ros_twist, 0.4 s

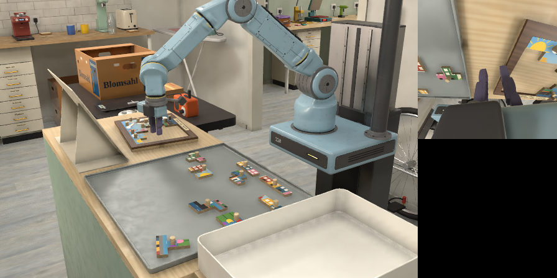R 623 -118 944, 0 0 -100, 27 -96 0, 21. Base. Camera 1134 1109 1417, -46 -81 -36, -86 50 -2

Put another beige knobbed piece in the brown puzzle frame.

twist: {linear: {x: -0.057, y: 0.278, z: 0.001}, angular: {x: 0.00, y: -0.01, z: 0.45}}
gripper: {position: 0.021}
cmd_vel: {linear: {x: 0.000, y: 0.000}, angular: {z: 0.000}}
